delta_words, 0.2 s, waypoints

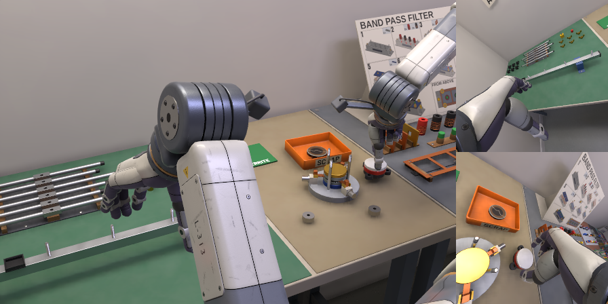R 334 605 1021, 9 100 -2, 16 0 99, 38, tips 15 10 124, 15 83 125, 7 44 74, -10 40 66, -21 39 59. L -91 423 544, 0 100 0, 72 0 -70, 96, tips 15 12 123, 21 -106 124, 4 -106 125, -13 -107 122, -28 -104 102. Base. Camera 665, 0 50 86, 100 1 0

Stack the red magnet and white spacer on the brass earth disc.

R down 15 away 1 tipaway 0 close 1t500500500i500500500m500500500r500500499l500500500 L right 0 B500500500
